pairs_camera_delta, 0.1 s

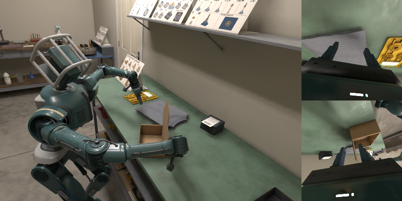R 90 233 925, -9 30 95, -99 -8 -7, 40. L -85 1 1464, 23 85 48, -30 -41 86, 78. Base. Camera 781, 4 -89 -45

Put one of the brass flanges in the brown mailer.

R: position x=+2 y=+0 z=+0 rotation rx=-0.4 ry=+0.1 rz=-0.2 | L: position x=-15 y=-22 z=+51 rotation rx=+0.6 ry=-4.9 rz=-1.3 | base forward=+0 left=+0 turn_left=+0.0
